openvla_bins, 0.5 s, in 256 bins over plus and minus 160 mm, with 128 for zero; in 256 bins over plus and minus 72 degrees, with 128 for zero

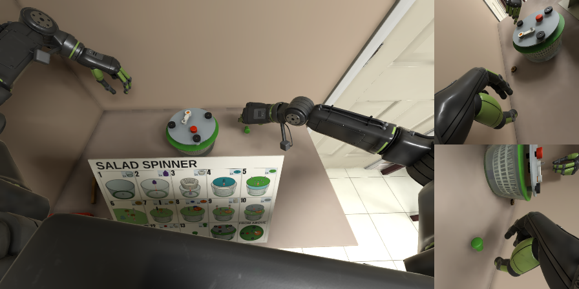R 130 -99 649, 2 -8 100, -100 -4 2, 25, tips 15 19 124, 15 75 125, 6 44 74, -10 40 66, -21 39 59. L -355 -198 577, 0 56 83, -97 18 -13, 27, tips 15 -26 125, 23 -68 125, 6 -68 126, -10 -41 66, -21 -39 59. Base. Head 9 56. Camera 565, 0 -56 -83

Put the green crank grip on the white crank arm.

128 144 152 128 128 128 67 128 128 128 128 128 128 128 128 128 128 128 128 128 128 128 128 128 128 128 128 128 72 128 128 128 128 128 128 128 128 128 128 128 128 128 128 128 128 128 128 128 128
